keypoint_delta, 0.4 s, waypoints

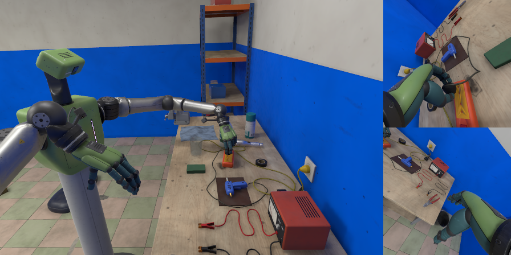R -213 351 465, 0 100 0, 100 0 1, 96, tips 15 -12 123, 21 106 124, 4 106 125, -13 107 122, -28 104 102. L 174 590 1054, 16 99 1, -12 1 99, 27, tips 14 -24 124, 24 -65 125, 7 -67 125, -10 -42 56, -22 -42 51. Camera 1583, -1 39 92, 100 4 0

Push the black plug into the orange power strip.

R500500500 L501516500502499486498499515t505460483i497520492m499519491r500500500l500500500
